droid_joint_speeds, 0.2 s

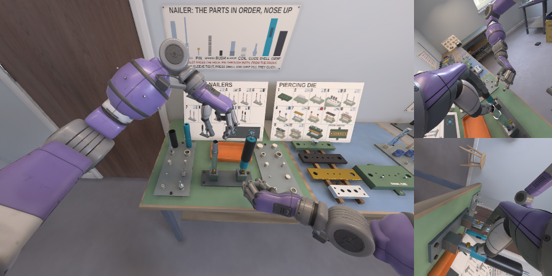R joints 97 69 -112 127 -99 -12 79, 434 -89 885, 87 37 -34, -39 92 0, 18, tips 15 24 124, 15 70 126, 6 44 74, -10 40 66. L joints 95 29 -46 90 100 -91 -37, 491 34 1033, -10 -10 -99, 8 99 -11, 24, tips 15 -27 125, 23 -66 126, 6 -66 125, -10 -40 66. Torso joints 408. Base. Head 10 42. Camera 177 14 1295, 73 13 -67, 17 -99 0

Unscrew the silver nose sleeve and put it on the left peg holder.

[0.00, 0.00, 0.00, 0.00, 0.01, 0.00, -0.01, 0.81, 0.000, 0.000, 0.000, 0.000, 0.000, 0.000, 0.000, 0.000, 0.000, 0.000, 0.000, 0.000, 0.15, -0.06, -0.17, 0.06, -0.20, -0.20, -0.32, 0.75, 0.000, 0.000, 0.000, 0.000, 0.000, 0.000, 0.000, 0.000, 0.000, 0.000, 0.000, 0.000, 0.000, 0.000, 0.000, 0.00, 0.00, 0.00]
